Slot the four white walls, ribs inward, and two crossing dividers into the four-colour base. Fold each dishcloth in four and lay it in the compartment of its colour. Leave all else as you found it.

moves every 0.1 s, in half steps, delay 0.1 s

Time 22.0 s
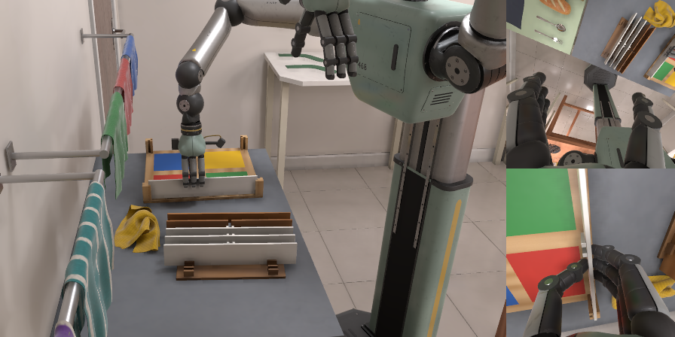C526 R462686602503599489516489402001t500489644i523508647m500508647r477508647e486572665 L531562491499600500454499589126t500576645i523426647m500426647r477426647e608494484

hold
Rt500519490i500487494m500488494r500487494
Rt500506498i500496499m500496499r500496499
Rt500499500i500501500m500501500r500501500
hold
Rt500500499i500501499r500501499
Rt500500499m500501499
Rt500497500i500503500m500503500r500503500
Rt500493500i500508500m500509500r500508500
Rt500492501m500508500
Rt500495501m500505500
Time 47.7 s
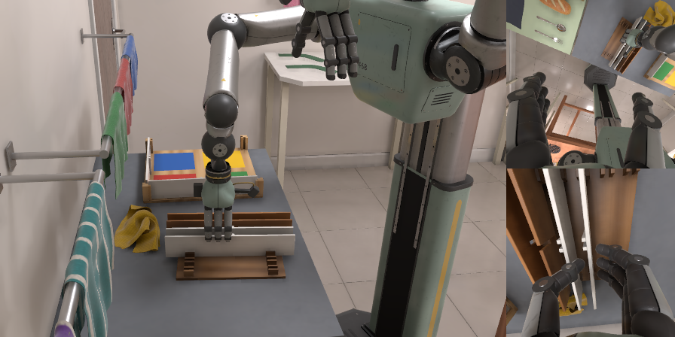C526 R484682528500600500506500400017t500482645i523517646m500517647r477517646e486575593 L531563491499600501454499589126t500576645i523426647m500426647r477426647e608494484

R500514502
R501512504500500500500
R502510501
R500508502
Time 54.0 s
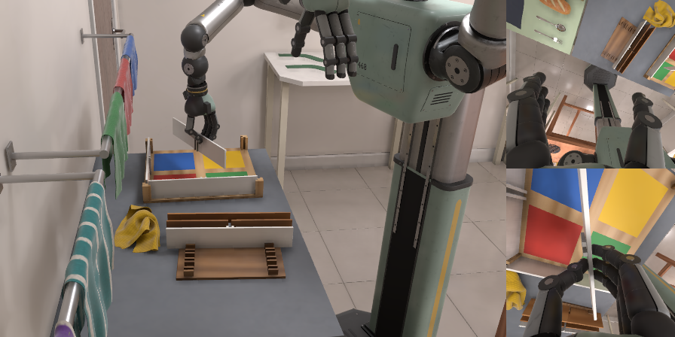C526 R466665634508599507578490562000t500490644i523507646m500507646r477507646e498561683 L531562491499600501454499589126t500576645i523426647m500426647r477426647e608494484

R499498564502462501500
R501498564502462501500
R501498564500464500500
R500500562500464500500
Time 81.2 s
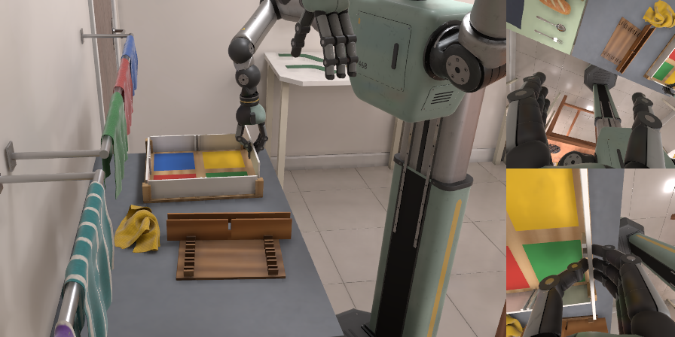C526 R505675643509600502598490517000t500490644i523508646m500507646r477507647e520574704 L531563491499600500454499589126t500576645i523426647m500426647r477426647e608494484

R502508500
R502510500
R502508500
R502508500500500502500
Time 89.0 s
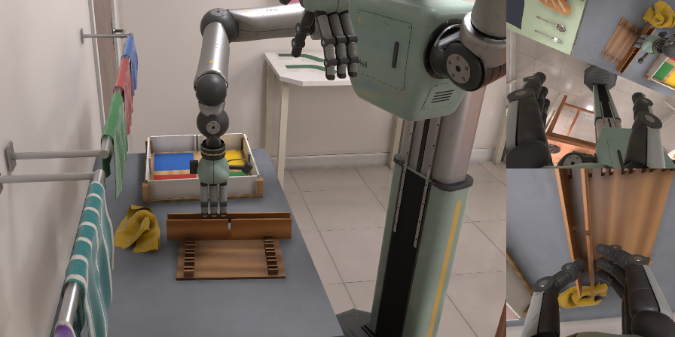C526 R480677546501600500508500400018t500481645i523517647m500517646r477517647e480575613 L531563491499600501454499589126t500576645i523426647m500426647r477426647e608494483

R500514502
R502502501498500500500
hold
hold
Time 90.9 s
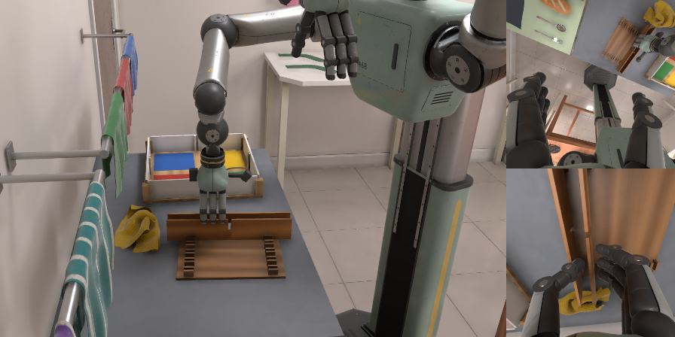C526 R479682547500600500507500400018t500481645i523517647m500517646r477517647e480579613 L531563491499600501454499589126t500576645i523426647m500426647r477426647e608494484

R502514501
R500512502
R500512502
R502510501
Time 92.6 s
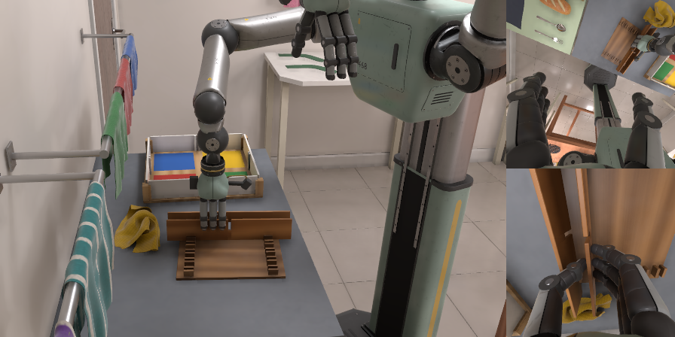C526 R479687546500600500507500400003t500488646i523509647m500509647r477509647e481582612 L531563491499600501454499589126t500576645i523426647m500426647r477426647e608494484

Rt500529483i500485493m500486493r500485493
Rt500531480i500483492m500484492r500483492
Rt500530481
hold
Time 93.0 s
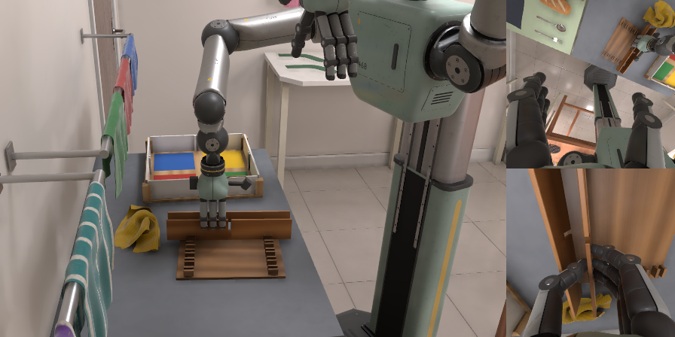C526 R479687546500600500507500400000t500490644i523508646m500508646r477508646e481582612 L531563491499600501454499589126t500576645i523426647m500426647r477426647e608494484

hold
R500486502
R501474504
R502458501
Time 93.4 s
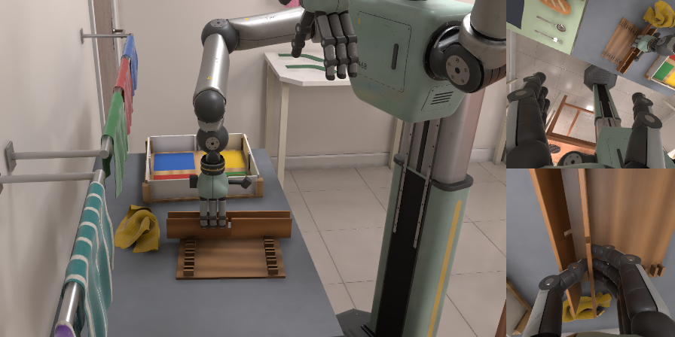C526 R479686546500600500507500400000t500490644i523508646m500508646r477508646e480582612 L531563491499600501454499589126t500576645i523426647m500426647r477426647e608494484

R502446501
R502432500e496452501
R501426504e498430500
R497432521e499424513
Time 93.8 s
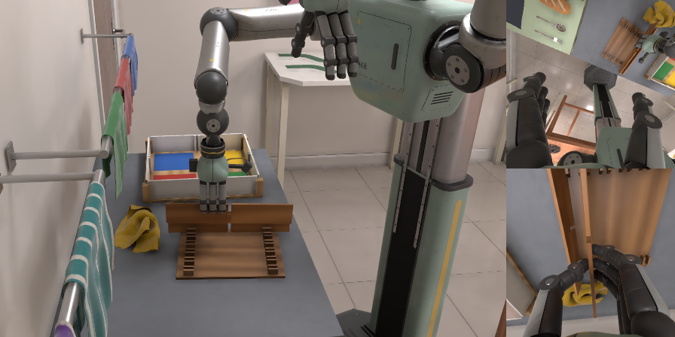C526 R479673546500600500507500400000t500491644i523508647m500508646r477508646e480575614 L531563491499600501454499589126t500576645i523426647m500426647r477426647e608494484

R492448543500498498500t500528482i500482491e497442540
R486472561e495474559
R482490572498498499500e497492566
R481498576e499496574
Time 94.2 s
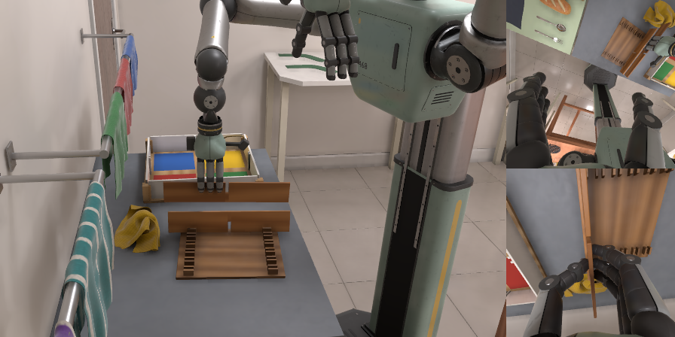C526 R477664556500600499508499400000t500491644i523508647m500508646r477508646e479563622 L531562491499600501454499589126t500576645i523426647m500426647r477426647e608494483

R480498581498498499500e504496577
R480498579
R482498578500498500500
R480498579500498500500
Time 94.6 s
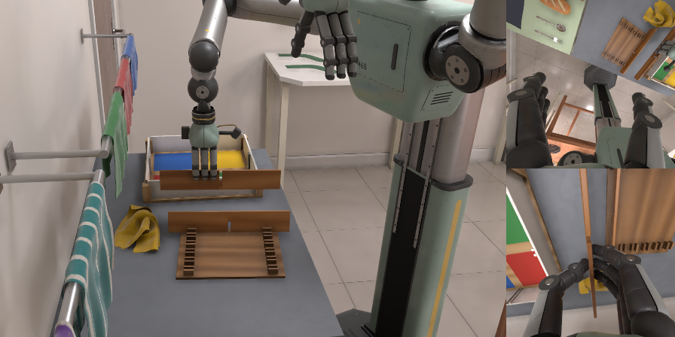C526 R472664574501600498509498400000t500491644i523508647m500508646r477508646e479562640 L531563491499600501454499589126t500576645i523426647m500426647r477426647e608494484

R479498577498498499500
R479498577498498499500
R481498576498498500500
R481498576e524496558
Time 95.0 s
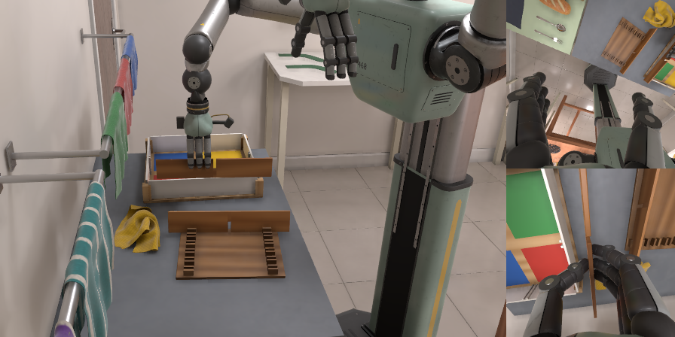C526 R467664591502600496511496401000t500491644i523508647m500508646r477508646e483562657 L531563491499600501454499589126t500576645i523426647m500426647r477426647e608494484

R481498576500498500500e526502559
R481498576498498499500
R482498578498498499500
R480496579
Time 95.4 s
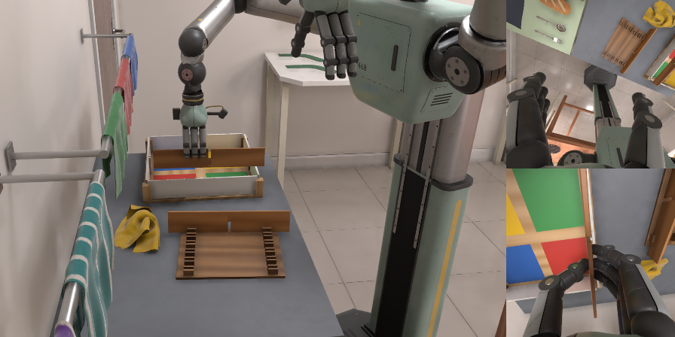C526 R462664608502600494512494401000t500491644i523508647m500508646r477508646e489564671 L531562491499600501454499589126t500576645i523426647m500426647r477426647e608495484

R481498576500498500500
R483498576500498500500
R483498574498498500500
R481498574498498500500e526500531
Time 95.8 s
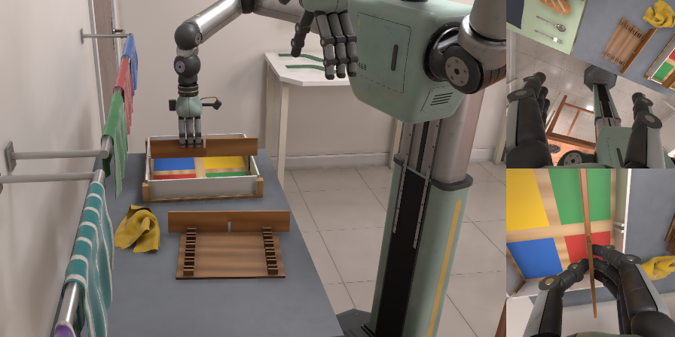C526 R457664625503600493514493401000t500491644i523508647m500508646r477508646e497566682 L531563491499600501454499589126t500576645i523426647m500426647r477426647e608495484

R481498574500498500500
R486500563500498500500t500528483i500481490r500482491
R491504549
R494510528500498500500
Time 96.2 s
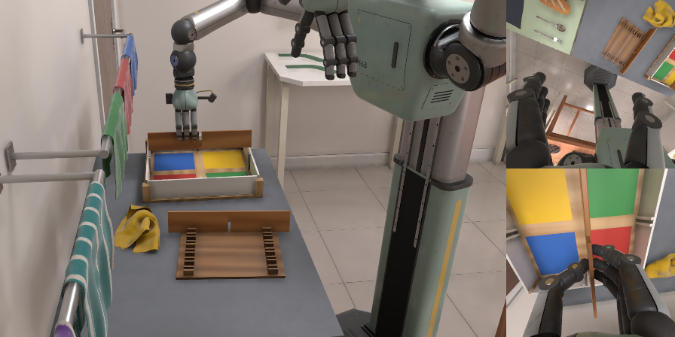C526 R453665640503600492515491402000t500491644i523508647m500508646r477508646e502566689 L531563491499600501454499589126t500576645i523426647m500426647r477426647e608494483

R498516511
R500512502500500500500
hold
hold
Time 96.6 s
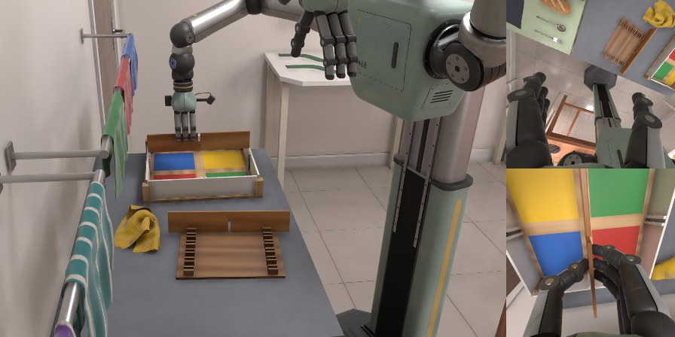C526 R452668642504600492516491402000t500491644i523508646m500508646r477508646e503568690 L531563491499600501454499589126t500576645i523426647m500426647r477426647e608494483

hold
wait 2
R503496497
R505496495
hold
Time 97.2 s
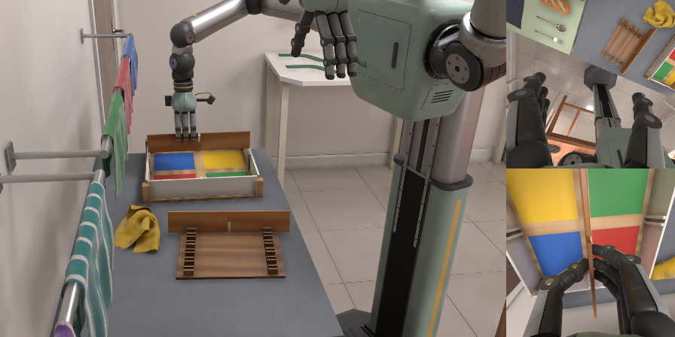C526 R452668642504600492516491402000t500491644i523508646m500508646r477508646e503568690 L531562491499600500454499589126t500576645i523426647m500426647r477426647e608494483

hold
Rt500527484
hold
R502500501500500498500
R502504501499500496500
R504506499501500496500
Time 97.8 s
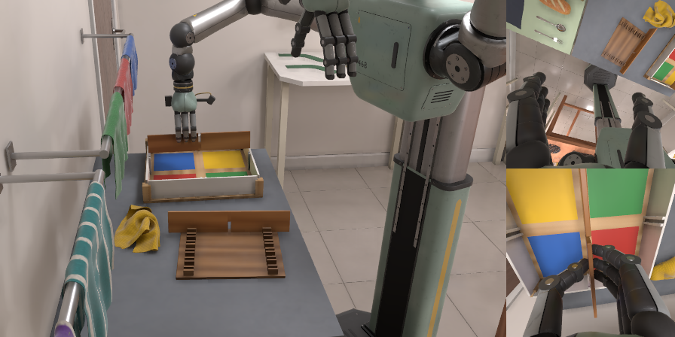C526 R452668642504600491516491402000t500491644i523508646m500508646r477508646e503568690 L531562491499600500454499589126t500576645i523426647m500426647r477426647e608494483

R504506499501500496500
hold
hold
hold
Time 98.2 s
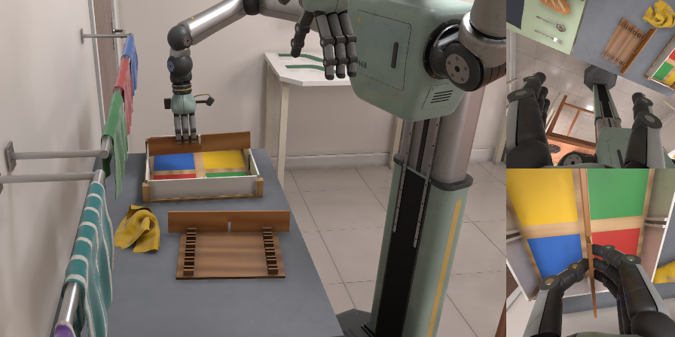C526 R452669642507599492515491402000t500491644i523508646m500508646r477508646e501568688 L531563491499600500454499589126t500576645i523426647m500426647r477426647e608494483

R504498499
hold
R504500499
R504502499
R504502499
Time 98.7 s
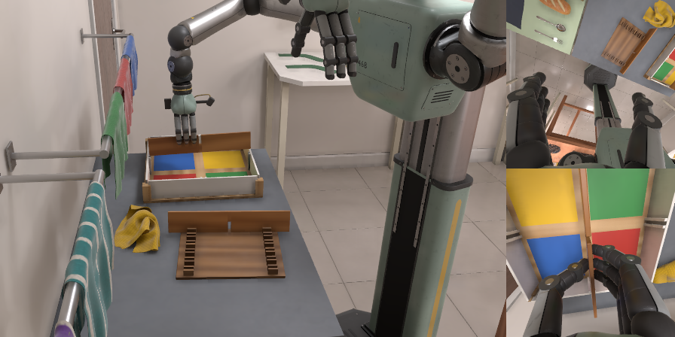C526 R452670642507599492515491402000t500491644i523508646m500508646r477508646e501568689 L531562491499600500454499589126t500576645i523426647m500426647r477426647e608494483

R502502500
R502502500
hold
R503500497
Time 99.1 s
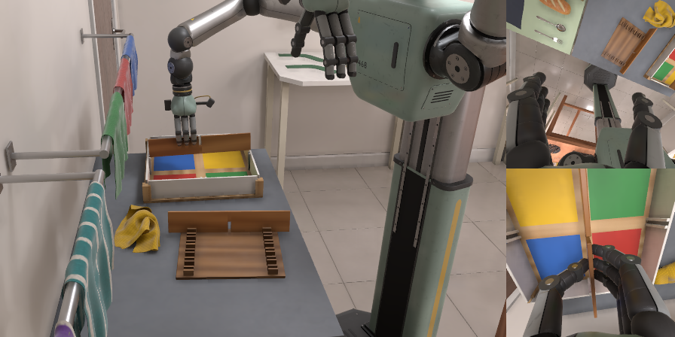C526 R452671642507599492515491402000t500491644i523508646m500508646r477508646e501568688 L531563491499600500454499589126t500576645i523426647m500426647r477426647e608494483

R501502498
hold
R500500500
hold
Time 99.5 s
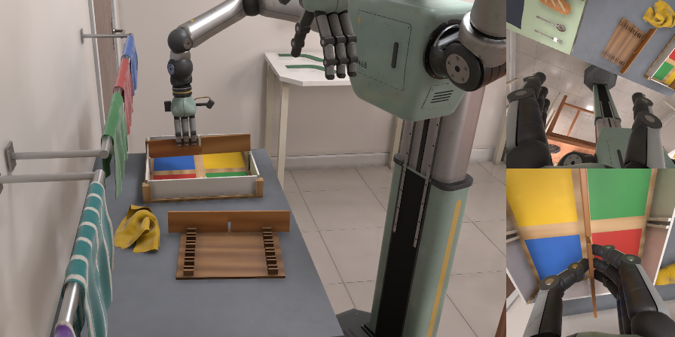C526 R452672642507599492515491402000t500491644i523508646m500508646r477508646e501568688 L531563491499600500454499589126t500576645i523426647m500426647r477426647e608494483

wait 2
Rt500526485i500480489m500483492
R502498500
R504500499500500502500
hold
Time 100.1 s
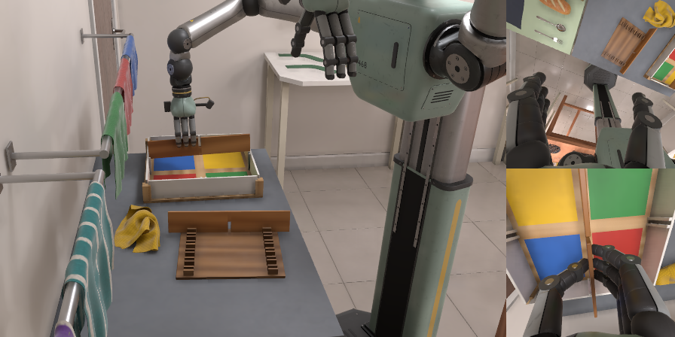C526 R452672642507599492515491402000t500491644i523508646m500508646r477508646e501568688 L531563491499600500454499589126t500576645i523426647m500426647r477426647e608494483

R504498499499500502500
R504498499
hold
R504500499500500502500
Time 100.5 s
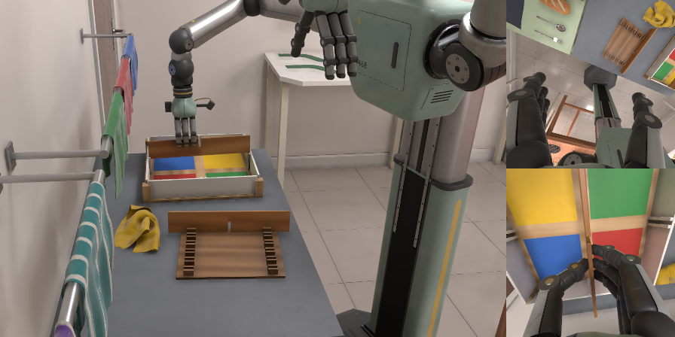C526 R452672642505599491516490402000t500491644i523508646m500508646r477508646e502569689 L531563491499600500454499589126t500576645i523426647m500426647r477426647e608494483

hold
R504500499
hold
hold
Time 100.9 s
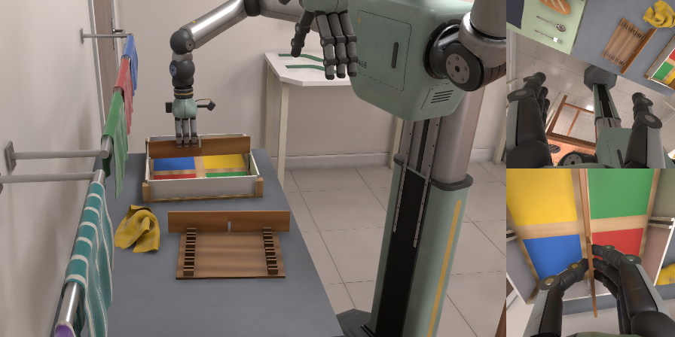C526 R452673642505600491516491402000t500491644i523508646m500508646r477508646e502569689 L531563491499600500454499589126t500576645i523426647m500426647r477426647e608494483

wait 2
R502498500500500502500
hold
R504500499
hold
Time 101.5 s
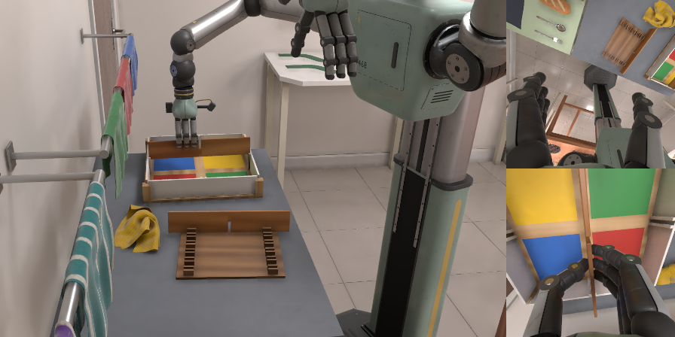C526 R452673642504600491516491402000t500491644i523508646m500508646r477508646e502569689 L531563491499600500454499589126t500576645i523426647m500426647r477426647e608494483

R504500499
R502500500500500502500
R502500500
R504500499
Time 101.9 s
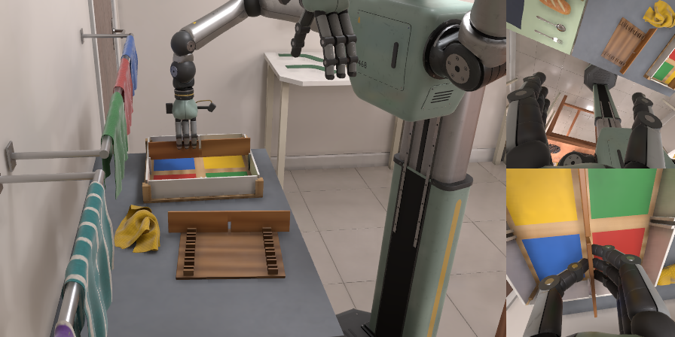C526 R452674642504600491516491402000t500491644i523508646m500508646r477508646e502569689 L531563491499600500454499589126t500576645i523426647m500426647r477426647e608494483

R504500499
R504502499
hold
R502502500r500481490
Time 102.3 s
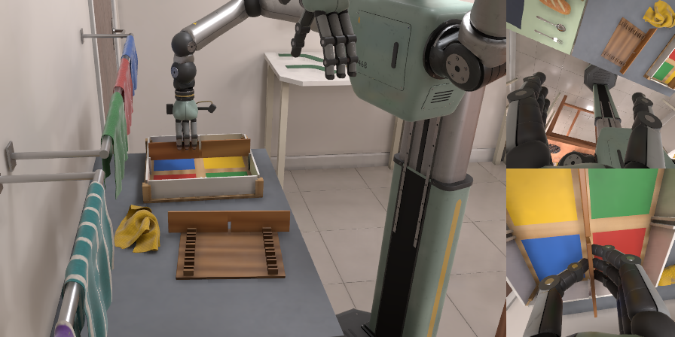C526 R453675642503600491516491402000t500491644i523508646m500508646r477508646e502569689 L531563491499600500454499589126t500576645i523426647m500426647r477426647e608494483

R502502500
hold
hold
hold
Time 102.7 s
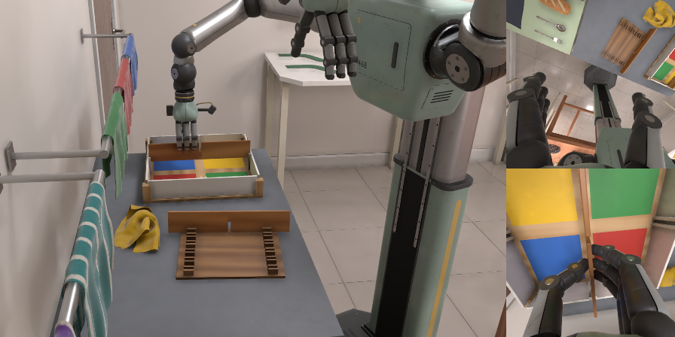C526 R452676642503600491516491402000t500490644i523508646m500508646r477508646e502570689 L531563491499600500454499589126t500576645i523426647m500426647r477426647e608494483

R502500500
R502504500
R504506499
R504508499
R502508500
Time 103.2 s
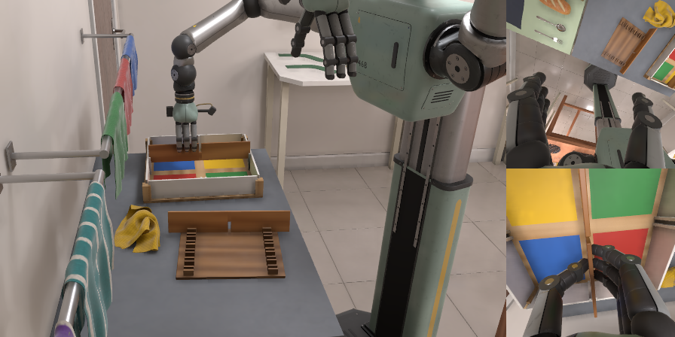C526 R452677642503600491516491402000t500490644i523508646m500508646r477508646e502570689 L531563491499600500454499589126t500576645i523426647m500426647r477426647e608494483

R502508500
R504506499
R504506499
R502508500
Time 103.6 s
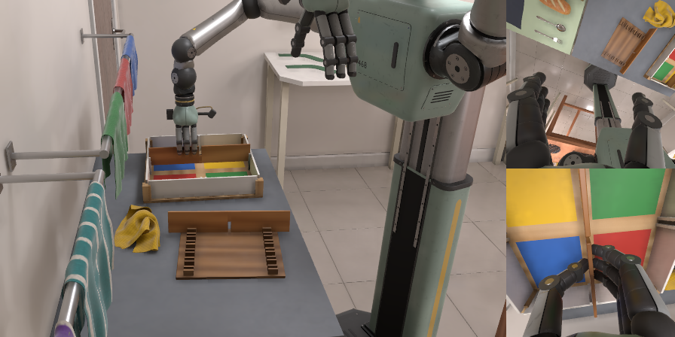C526 R453679642503600491516491402000t500490644i523508646m500508646r477508646e501571688 L531563491499600500454499589126t500576645i523426647m500426647r477426647e608494483

R502508500
R503506497
R504506499
R502508500
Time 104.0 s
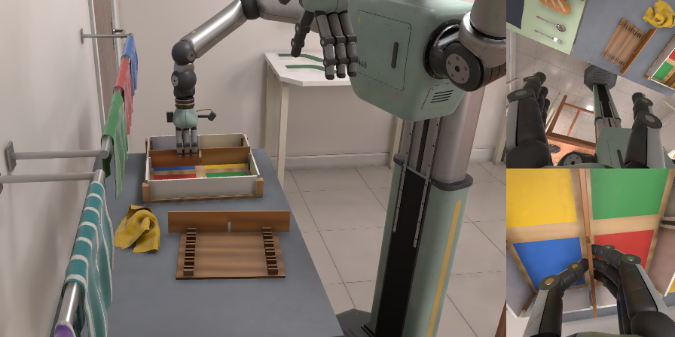C526 R453681642503600491516491402000t500490644i523508646m500508646r477508646e501571688 L531563491499600500454499589126t500576645i523426647m500426647r477426647e608494483

R502508500
R502506500
R504506499
R504506499
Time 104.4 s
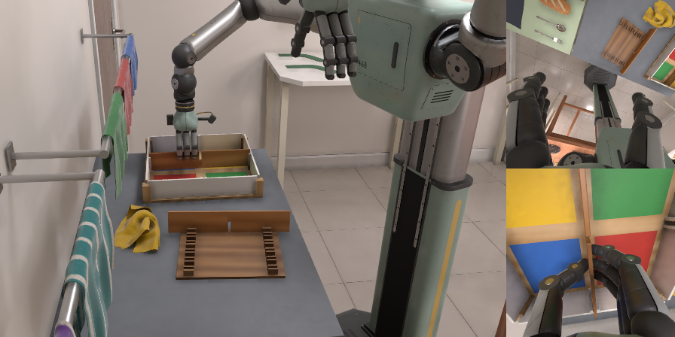C526 R452683642503600492516491402000t500490644i523508646m500508646r477508646e500572687 L531563491499600500454499589126t500576645i523426647m500426647r477426647e608494483

R502506500
R502504500t500526486
R502502500
R502502500
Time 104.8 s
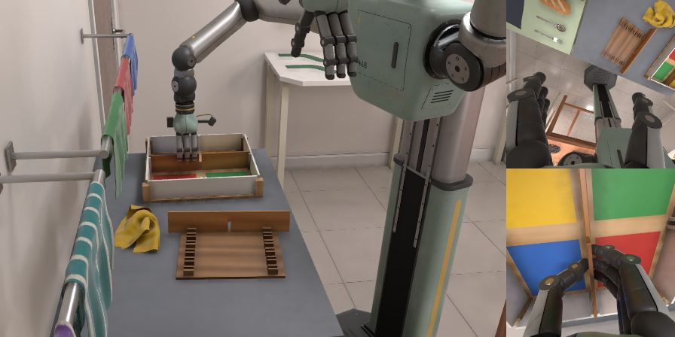C526 R453685642503600492516491402000t500490644i523508646m500508646r477508646e500573687 L531563491499600500454499589126t500576645i523426647m500426647r477426647e608494483

hold
R504500499
R504500499
R504500499
